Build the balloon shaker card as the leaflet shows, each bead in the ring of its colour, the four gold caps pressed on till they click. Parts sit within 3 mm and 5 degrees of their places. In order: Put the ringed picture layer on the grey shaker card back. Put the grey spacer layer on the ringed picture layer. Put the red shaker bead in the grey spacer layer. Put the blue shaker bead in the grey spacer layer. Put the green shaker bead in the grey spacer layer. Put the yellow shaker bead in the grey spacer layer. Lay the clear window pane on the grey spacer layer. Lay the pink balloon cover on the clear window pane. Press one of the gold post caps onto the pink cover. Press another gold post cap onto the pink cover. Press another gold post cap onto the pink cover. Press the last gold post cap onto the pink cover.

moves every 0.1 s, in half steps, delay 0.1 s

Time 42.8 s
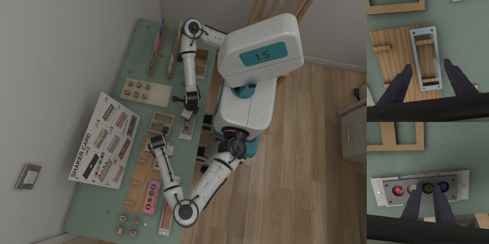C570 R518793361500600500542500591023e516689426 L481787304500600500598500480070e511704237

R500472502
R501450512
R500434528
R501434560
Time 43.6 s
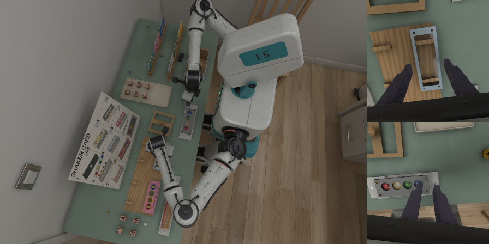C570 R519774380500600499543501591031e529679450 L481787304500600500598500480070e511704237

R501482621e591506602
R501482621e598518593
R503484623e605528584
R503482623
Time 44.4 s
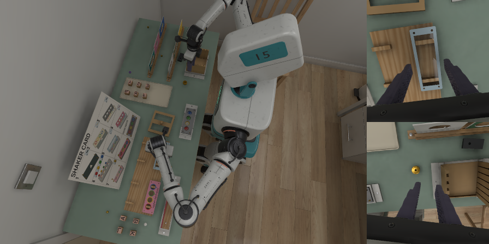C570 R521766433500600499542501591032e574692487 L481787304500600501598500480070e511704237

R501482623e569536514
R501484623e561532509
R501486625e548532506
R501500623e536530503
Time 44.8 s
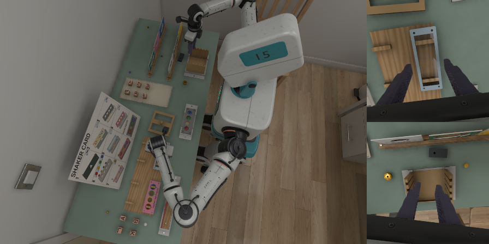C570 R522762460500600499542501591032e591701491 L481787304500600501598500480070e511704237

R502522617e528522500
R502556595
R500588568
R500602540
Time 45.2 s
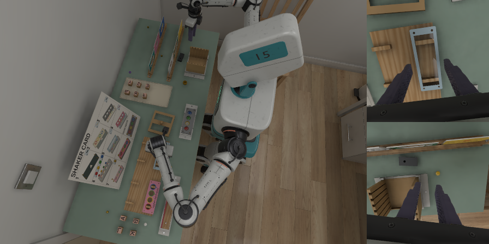C570 R523769485500600499542501591032e598708491 L481787304500600500598501480070e511704237

R501596516
R500574504
R500550502
R500526502
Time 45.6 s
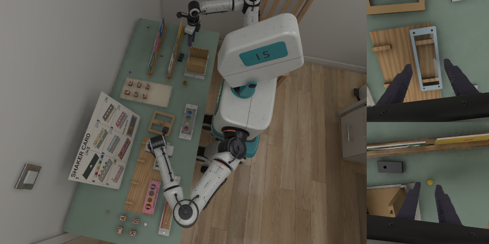C570 R523786489501600499542500591032e597710491 L481787304500600500598500480070e511704237

hold
hold
hold
R502512502
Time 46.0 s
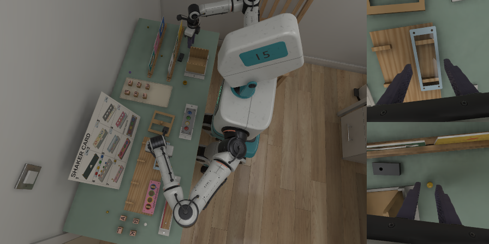C570 R523790489500600500542500591032e597710491 L481787304500600500598500480070e511704237

R506526505
R506530505
R504526504
R500518502
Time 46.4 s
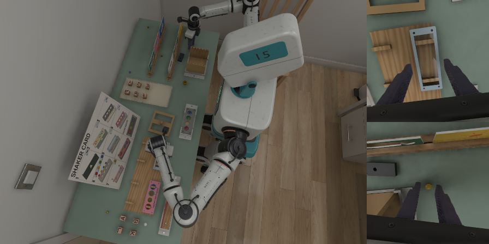C570 R524795490501600500543500591032e597711491 L481787304500600500598500480070e510704237

R500510500
R500504500
R500502500
R500500500500500502480
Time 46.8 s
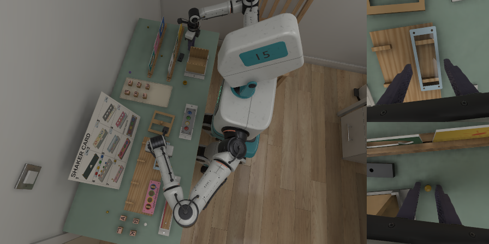C570 R524797490500600500542500591032e597711491 L481787304500600500598500480070e510704237

hold
R500500500500500500500
hold
R500500500
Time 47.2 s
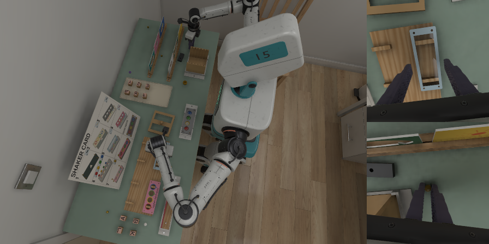C570 R524797490500600500542500591014e597711491 L481787304500600500598500480070e511704237

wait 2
R500488500
R500470500
R500446498
R501424494
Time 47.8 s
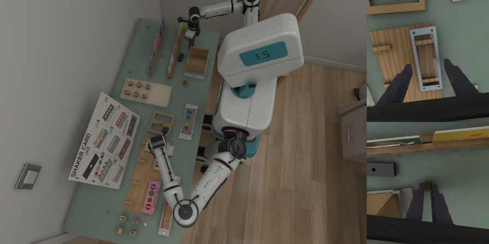C570 R524794490500600500542500591014e598711491 L481787304500600500598500480070e510704237

R500404480
R498396460
R498408434
R498428409
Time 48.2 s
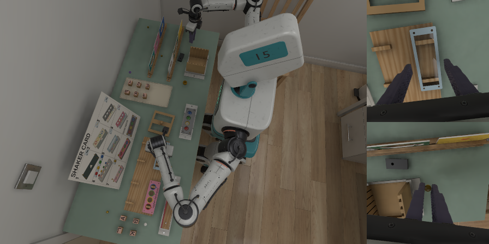C570 R524774485499600500543500590014e599710491 L481787304500600500598500480070e510704237

R495454391
R494478381
R497498377
R497512375
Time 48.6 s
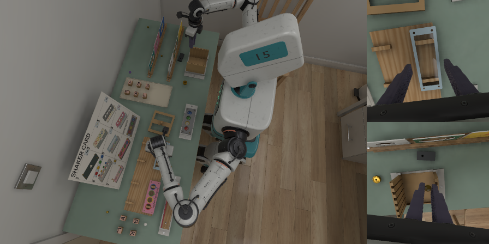C570 R522762463500600501542499591014e591704491 L481787304500600500598500480070e510704237

R495520375e423460487
R495526377e412458478
R497528377e400464467
R497530377e393466457
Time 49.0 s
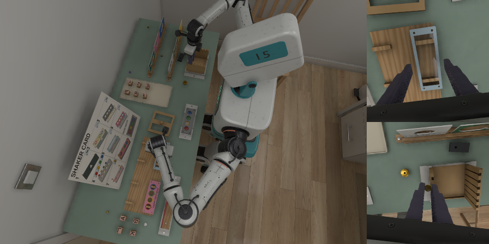C570 R521766436500600501542499591014e574695488 L481787304500600500598501480070e510704237

R495530375e387468442
R495530375e384476428
R495528375e389484416
R497530377e396492405
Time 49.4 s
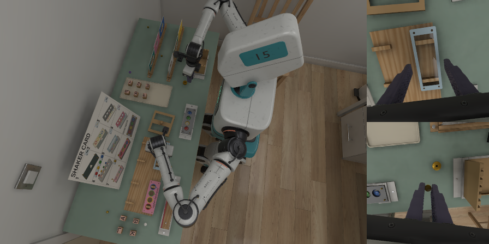C570 R520772409500600502542499591014e548688475 L481787304500600500598501480070e510704237

R497530377e405500395
R495530375e415506388
R495534375
R497536379
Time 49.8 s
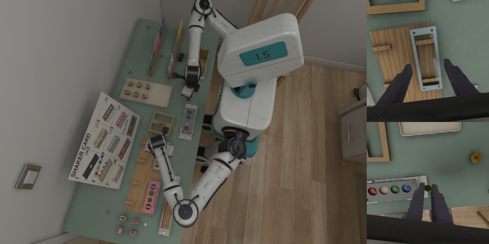C570 R518778382500600501542499591014e526687452 L481787304500600500598500480070e510704237

R498536389
R497536401
R496534429
R498528460
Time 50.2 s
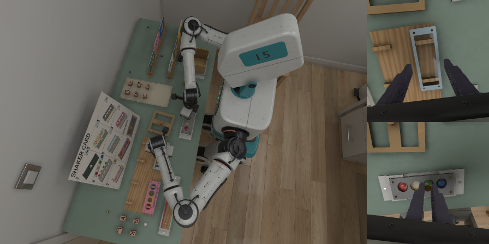C570 R517786358500600501542499591014e515692428 L481787304500600500598500480070e510704237

R498518482
hold
hold
hold
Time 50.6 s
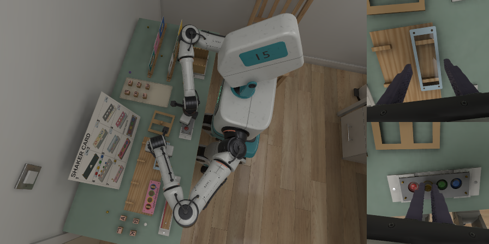C570 R517790353500600500542500591014e514695423 L481787304500600500598500480070e510704237

R502510500 L500512502
R502520498 L500526502
R500518498 L498530502500502500500
R498510500500500500509 L500526500
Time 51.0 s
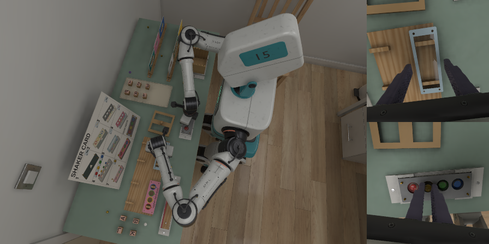C570 R517793353500600500542500591014e513696422 L481791305500600500598500480070e510705237

L500518500500500500500
L500510500
hold
hold
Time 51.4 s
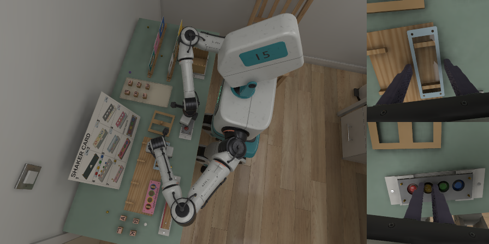C570 R517793353500600500542500591023e513697422 L481794305500600500598500480070e509706238

L500500500500500500485
hold
hold
hold
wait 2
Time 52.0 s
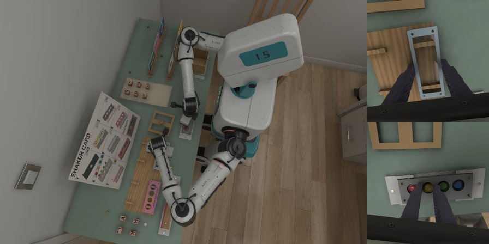C570 R517793353500600500542500591023e513697422 L481794305500600500598500480057e509706238

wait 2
R500488500 L500488500
R500474504 L502472502
R500462524500498500500 L511460515e498480504
R498456550500494500500 L523458534
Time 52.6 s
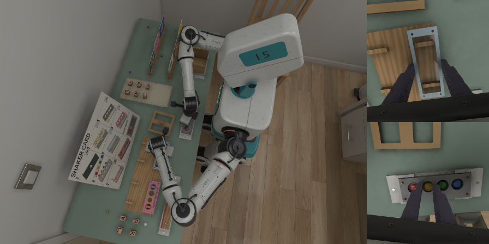C570 R517791353500600500542500591023e514696423 L481791305500600500598500480057e509705238

R495456580500490500500 L541466560
R495460600500486500509 L555480579
R495466608500484500500 L563494588e440474571
R494470610502482498500 L564500590e439472583
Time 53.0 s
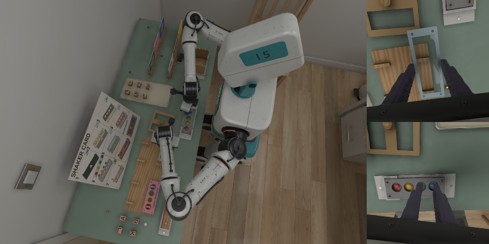C570 R516781369499600500536501593023e520690441 L490784317500600500598500480057e502700245

R494472612502482498500 L564504590
R496474612502484498500e576496599 L564506590
R495482604502486500500e575500583 L564508590
R496492588502490500500e566508566 L561512588
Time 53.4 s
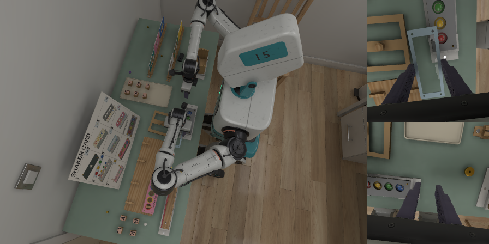C570 R515774397500600499522501598032e540689469 L506785339499600499598500480057e486695274

R497504562502494500500 L553516579
R497512536 L546518566
R499510516 L532522543
R500504504 L516522523
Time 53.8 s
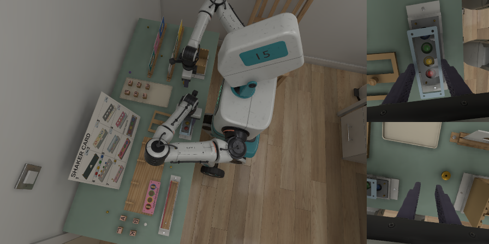C570 R515775409499600499518501598032e547691475 L517788354500600499598500480057e483696292

L505514510
L502504504
hold
hold
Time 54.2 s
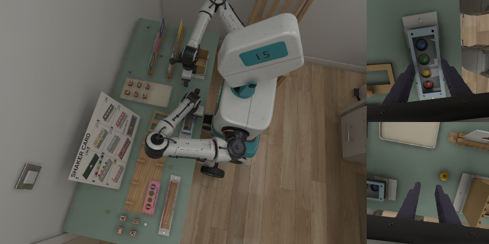C570 R515775409500600500518500598032e547691476 L520791357500600500598500480057e482699297

L496502498
L494506495
L496508496
L498508498
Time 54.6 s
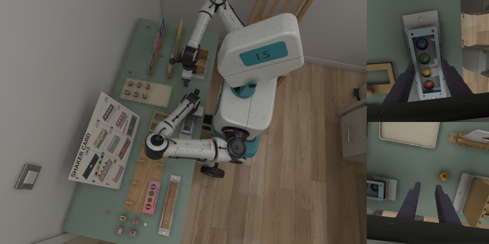C570 R515775409500600500518500598032e547691476 L519792357500600500598500480057e482699297

L498508500
L500506502500500500512
hold
hold
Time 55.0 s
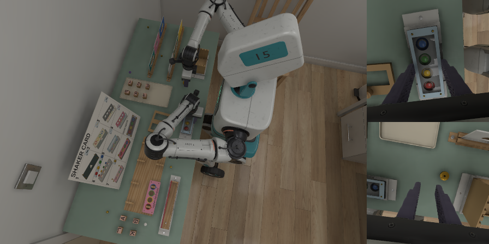C570 R515775409500600500518500598032e547691476 L519793357500600500598500480057e482700297

hold
hold
hold
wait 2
R491486515 L500488500
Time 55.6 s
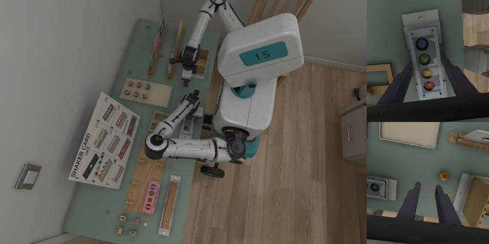C570 R515775409500600500518500598032e547691476 L519793357500600500598500480069e482700297

R477474534500502500500 L499476494
R461474559500506500500 L487470471
R445478579500508498497 L475470444
R436482591500508498500 L463476416e526480388
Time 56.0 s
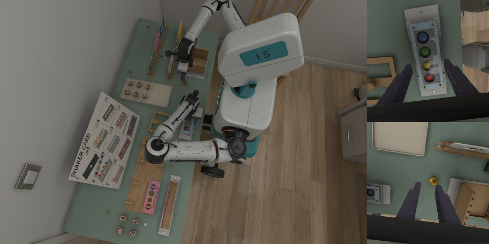C570 R509770419500600500521500598032e552692479 L517788352500600500598500480069e482697292

R433486599502510500500 L455484398
R431490602502512502500e513502507 L451490391
R429494602502514502500e504502502 L451492389
R429502602502514500500 L452494387
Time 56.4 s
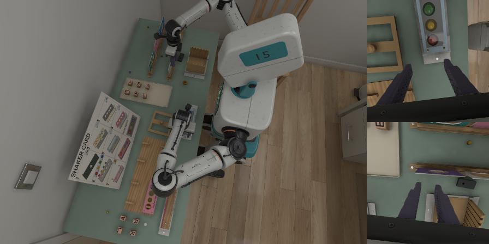C570 R494767441500600499529501596029e557694482 L506784330500600501598500480069e491696263

R431512600502512500500 L450496387
R433530595502512502500 L450496387
R440552587504512502500 L450498387
R454574564504510502500 L450498387
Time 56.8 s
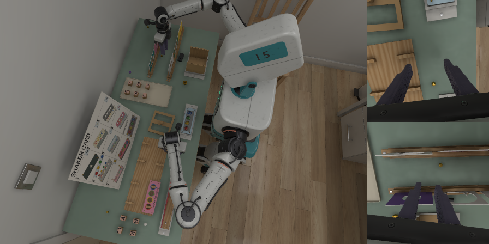C570 R480772463501600499538501592029e553697481 L495783306500600502598500480069e512703236

R470584540502506502500 L450498385
R484570519502504502500 L450498385
R494550503 L450500385
R498526500 L450502385
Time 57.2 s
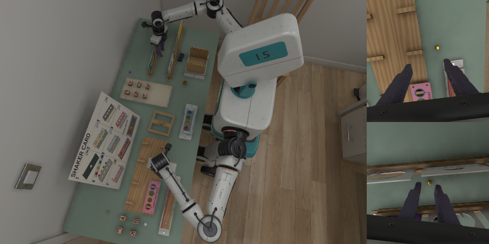C570 R474788471500600499542500591029e548705479 L484783281500600502598500480069e532712224

L450504387
L453506395
L460510408
L470516435
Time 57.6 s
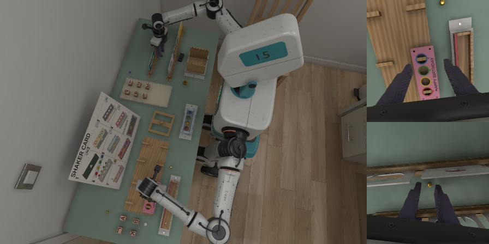C570 R474790471500600500542500591029e547706479 L474784258501600501598500480069e539715222

L481518460
L492512481
hold
hold
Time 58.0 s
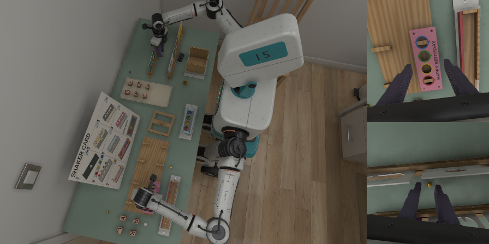C570 R474790471500600500542500591029e547706479 L470787251500600501598500480069e539715222

hold
L498512500
L498524502
L500530502
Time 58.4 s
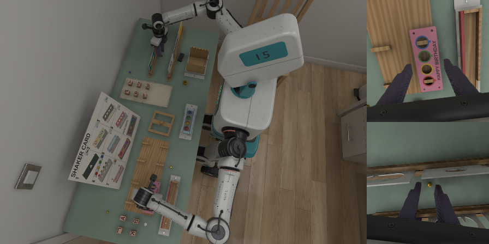C570 R474790471500600500542500591029e547706479 L470789251500600500598500480069e539715222

L500528500
L500518500
L500510502
hold
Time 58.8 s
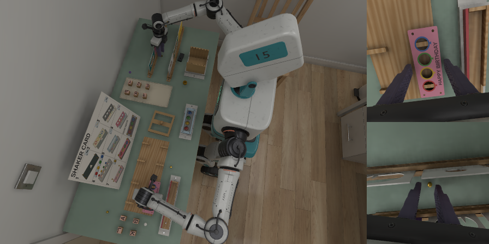C570 R474790471500600500542500591029e547706479 L470794251500600500598500480069e539715222

hold
L500500500500500500486
hold
hold
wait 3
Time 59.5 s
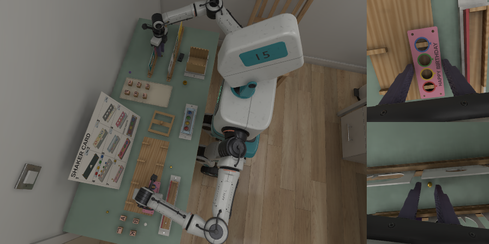C570 R474790471500600500542500591029e547706479 L470794251500600500598500480057e538715222

hold
hold
L500488500
L502474504
L510460523
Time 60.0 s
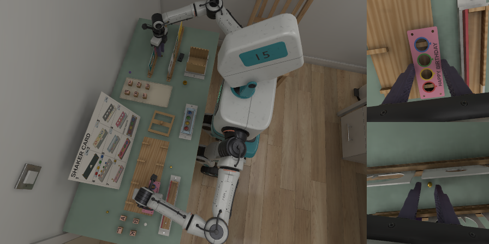C570 R474790471500600500542500591029e547706479 L470792251500600500598500480057e539715222

L522456548
L535464579
L543476602
L549486611
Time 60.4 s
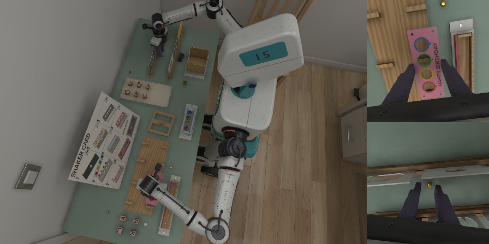C570 R474790471500600500542500591029e547706479 L476784265500600500598500480057e539715222

L550492613
L552496615
L550498617e431474528
L550500617e416466539
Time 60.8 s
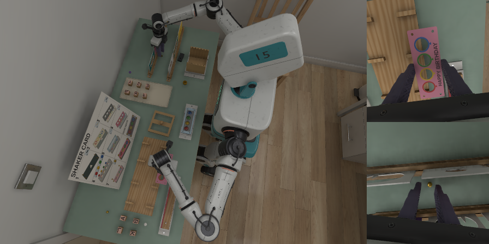C570 R474790471500600500542500591029e547706479 L489782293499600499598500480057e525710227

L550500615e405466556
L552502615e399462571
L550502617e395466593
L550502617e398474611
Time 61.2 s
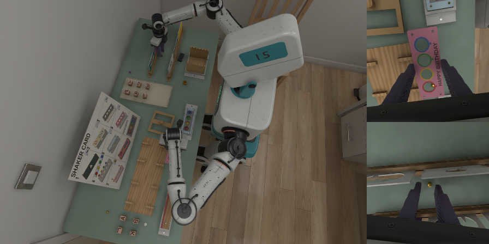C570 R474790471500600500542500591029e547706479 L499782314499600499598500480057e509704238

L552504617e408476628
L550508617
L548512615
L547518607
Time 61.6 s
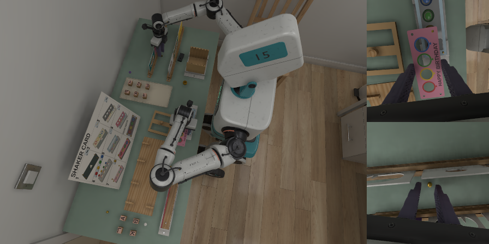C570 R474790471500600500542500591029e547706479 L511783339499600499598500480057e488698267

L540526594
L527532563
L513532533
L505520514
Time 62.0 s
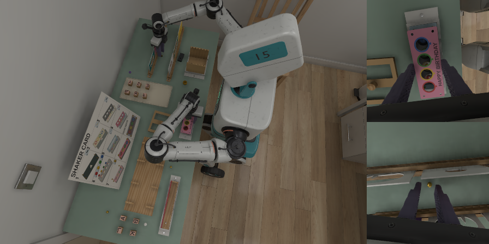C570 R474790471500600500542500591029e547706479 L518790356500600499598500480057e481703294

Le500498504
hold
L500500500
R500504500
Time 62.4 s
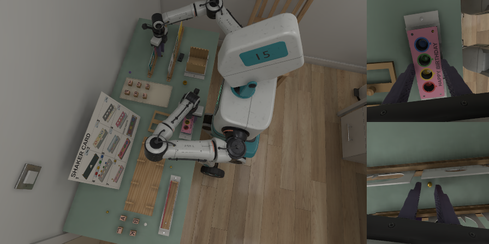C570 R474790471500600500542500591029e547706479 L518790357500600500598500480057e481702295

R502514502 L500504500
R503524506 L500508500
R503528506 L500510500
R502526502 L500508500
